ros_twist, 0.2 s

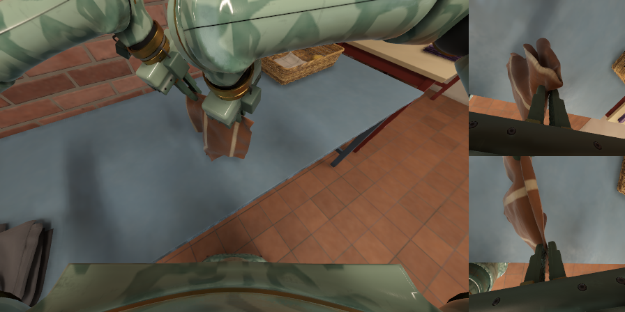R 440 -9 257, 43 -13 -90, 75 -50 43, 7. L 518 103 258, 27 -35 -90, 74 -52 42, 8. Base. Head 0 56. Camera 163 0 498, 56 0 -83, 0 -100 0

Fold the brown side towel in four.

right_twist: {linear: {x: 0.085, y: -0.074, z: 0.055}, angular: {x: -0.02, y: -0.02, z: 0.59}}
right_gripper: {position: 0.005}
left_twist: {linear: {x: 0.017, y: -0.033, z: 0.059}, angular: {x: -0.04, y: -0.03, z: 0.57}}
left_gripper: {position: 0.005}
cmd_vel: {linear: {x: 0.000, y: 0.000}, angular: {z: 0.00}}
head: {pan: 0.00, tilt: 0.00}
